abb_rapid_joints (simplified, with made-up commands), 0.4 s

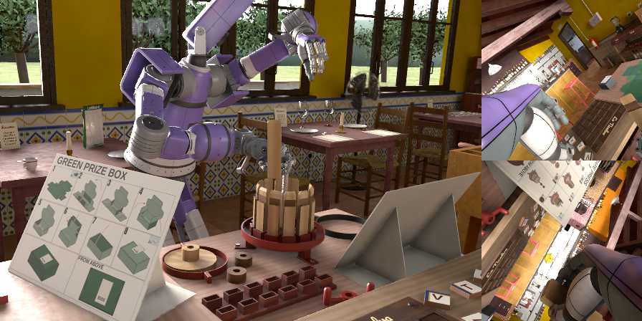R joints 77 48 -81 119 -24 -92 10, 553 -254 317, 52 -85 -11, 86 51 5, 30, tips 15 23 124, 24 68 125, 7 68 125, -10 37 60. L joints 142 20 -97 88 83 -44 37, 570 -99 562, 35 -20 -91, -66 64 -39, 30, tips 15 -24 124, 24 -69 125, 6 -70 126, -10 -40 66. Torso joints 476. Base. Camera 1192 -1328 616, -56 80 -22, 82 58 3
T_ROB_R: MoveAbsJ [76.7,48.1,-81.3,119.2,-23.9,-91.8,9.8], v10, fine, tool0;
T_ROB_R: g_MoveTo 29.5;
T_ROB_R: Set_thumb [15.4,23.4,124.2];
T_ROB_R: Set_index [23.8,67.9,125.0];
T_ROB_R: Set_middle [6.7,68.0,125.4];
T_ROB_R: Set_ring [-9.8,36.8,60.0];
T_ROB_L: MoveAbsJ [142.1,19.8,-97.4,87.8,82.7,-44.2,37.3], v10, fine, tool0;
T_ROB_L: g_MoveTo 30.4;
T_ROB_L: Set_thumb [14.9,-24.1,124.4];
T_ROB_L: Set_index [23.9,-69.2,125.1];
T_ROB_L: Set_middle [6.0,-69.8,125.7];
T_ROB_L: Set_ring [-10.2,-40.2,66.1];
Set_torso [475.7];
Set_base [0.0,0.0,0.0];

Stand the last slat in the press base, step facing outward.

T_ROB_R: MoveAbsJ [83.4,47.7,-88.1,120.0,-31.0,-88.4,-3.8], v200, fine, tool0;
T_ROB_R: g_MoveTo 14.3;
T_ROB_R: Set_thumb [15.7,38.6,121.0];
T_ROB_R: Set_index [22.6,60.7,123.3];
T_ROB_R: Set_middle [5.9,58.7,122.3];
T_ROB_R: Set_ring [-9.8,36.7,59.9];
T_ROB_L: MoveAbsJ [142.0,19.9,-97.4,87.8,82.6,-44.2,37.3], v10, fine, tool0;
T_ROB_L: g_MoveTo 30.5;
T_ROB_L: Set_index [24.3,-69.6,126.0];
T_ROB_L: Set_ring [-10.3,-40.3,66.2];
